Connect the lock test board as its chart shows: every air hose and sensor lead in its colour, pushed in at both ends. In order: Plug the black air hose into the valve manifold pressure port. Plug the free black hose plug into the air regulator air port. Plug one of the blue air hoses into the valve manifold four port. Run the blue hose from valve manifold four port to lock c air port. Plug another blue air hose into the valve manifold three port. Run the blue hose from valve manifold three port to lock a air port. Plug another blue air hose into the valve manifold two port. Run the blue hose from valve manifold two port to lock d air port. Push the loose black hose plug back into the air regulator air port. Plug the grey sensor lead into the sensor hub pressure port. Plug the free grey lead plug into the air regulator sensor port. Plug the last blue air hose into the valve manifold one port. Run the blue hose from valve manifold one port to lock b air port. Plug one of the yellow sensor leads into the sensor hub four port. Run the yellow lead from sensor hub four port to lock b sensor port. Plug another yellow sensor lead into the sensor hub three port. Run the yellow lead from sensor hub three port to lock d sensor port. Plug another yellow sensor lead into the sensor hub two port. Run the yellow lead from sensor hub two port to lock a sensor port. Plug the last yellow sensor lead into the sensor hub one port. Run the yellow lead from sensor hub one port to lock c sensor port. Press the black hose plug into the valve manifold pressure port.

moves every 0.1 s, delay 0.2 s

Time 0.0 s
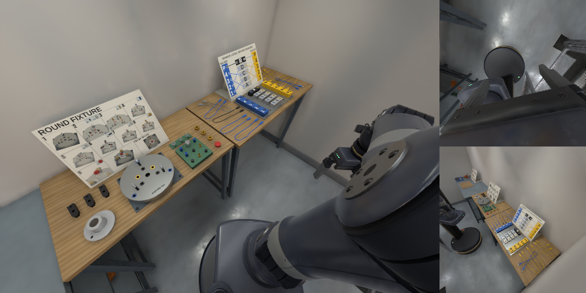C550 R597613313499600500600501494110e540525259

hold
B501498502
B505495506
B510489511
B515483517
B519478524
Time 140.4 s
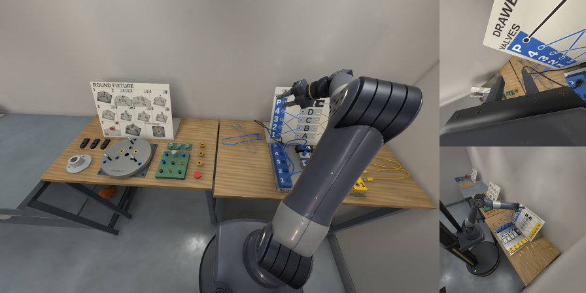C550 R572605408442566548564573477040e568542308

hold
R499501499499496498491
R497503498498491496500
R495506498497484493500
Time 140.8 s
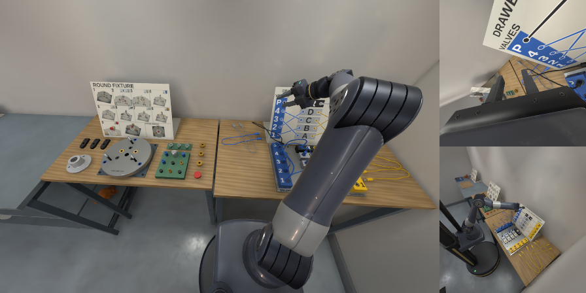C550 R572606408442567545567572479031e568542309

R492507498496478490500
R489510498496472487500
R487511497496468485500
R485511496496467484500
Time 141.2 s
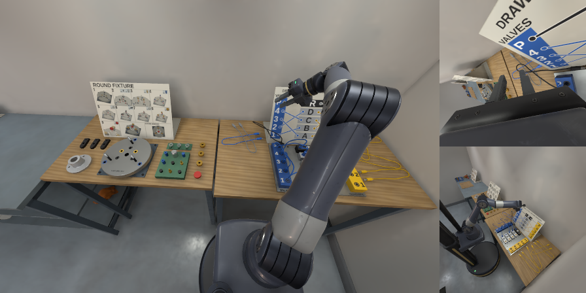C550 R569609407441577524579561499031e569548317

R484511495496467484500
R483511495497467483500
R483511495498467482500
R482510495499467482500
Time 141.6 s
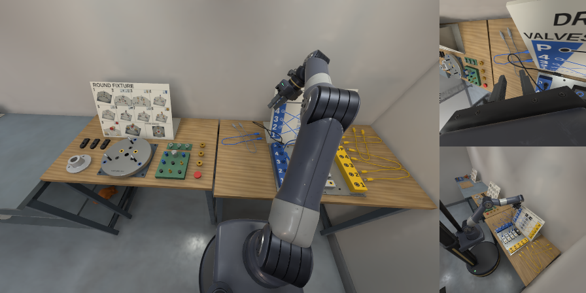C550 R562614406458591494583541538031e563557328

R484510496500468481500
R485510496501468480500
R486509496503469481500
R489508496504472482500
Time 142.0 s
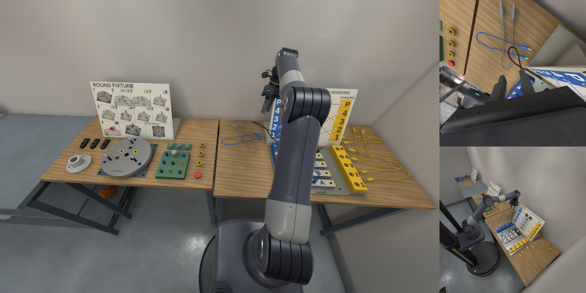C550 R555619404492598482563519575031e551557330

R492508497505476484500
R494506498504483489500
R497504498503490493500
R500502499502495496500
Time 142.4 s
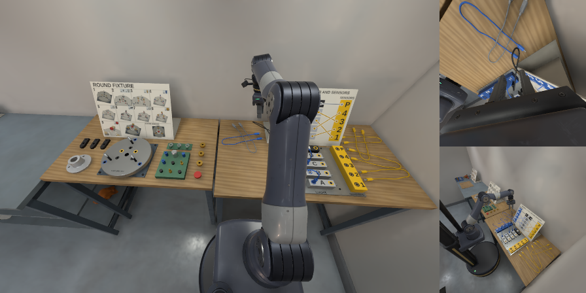C550 R551623403520598490535502594031e542551325

hold
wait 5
R501499498
hold
hold
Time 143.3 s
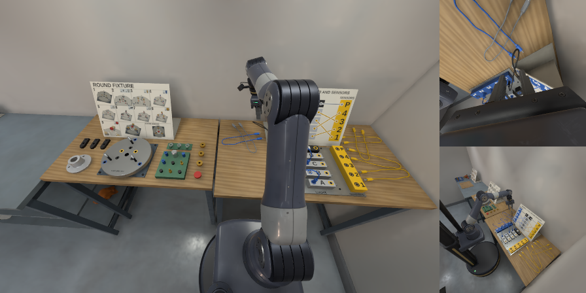C550 R551624403524597493531500595031e541550324

R501500499
hold
R501500499500500500485
R500505499500502500500
R500512499500505500500
R500520500500507501500
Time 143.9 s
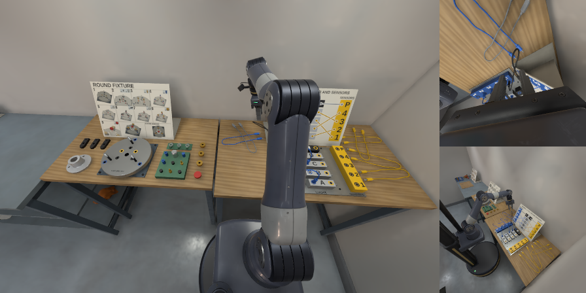C550 R551624403524597493531500595025e541550325

R501525500500509501500
R501523499500507500500
R502519499500504500500
R503516498
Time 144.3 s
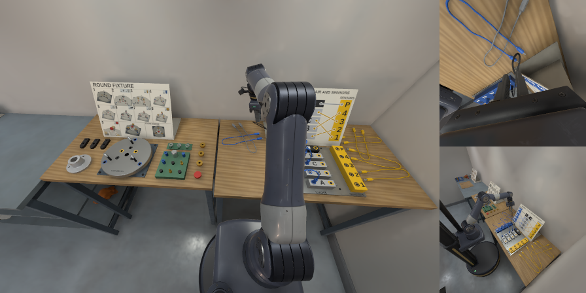C550 R551634403522597489542500591016e541554328

R504513497
R503509497501500500500
R502506498
R501503499
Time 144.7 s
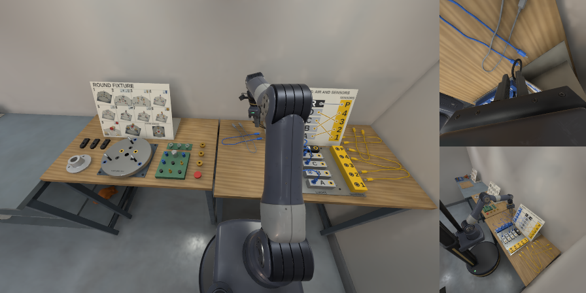C550 R552641403522597489544500590016e542555329

hold
hold
hold
R500499499500500500485
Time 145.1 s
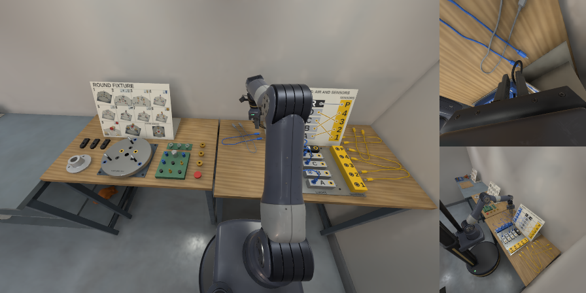C550 R552642403522597490544500590016e542555329

hold
hold
R501499499
hold
hold
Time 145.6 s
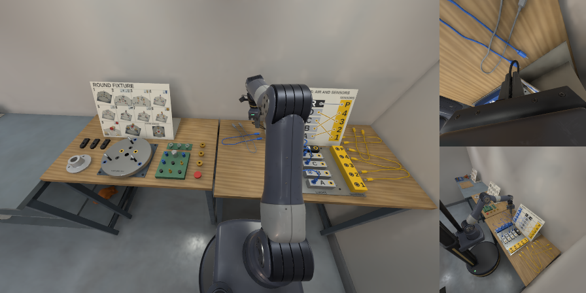C550 R552642403522597489544500590003e542555329

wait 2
R498496498501500501500
R494491498501499502500
R490484497502499504500
R486479497503499506500
R484476496503498507500
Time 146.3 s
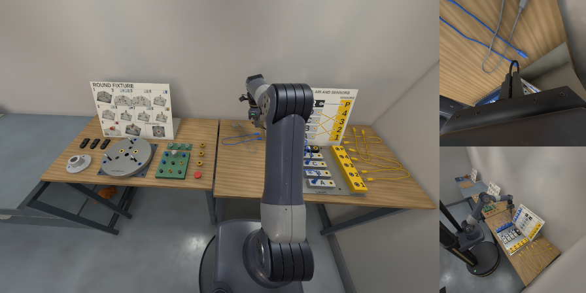C550 R550639402520598491543500590003e542553327

R484475495503498507500
R486477491504498508500
R489481486504498509500
R493482482504497510500
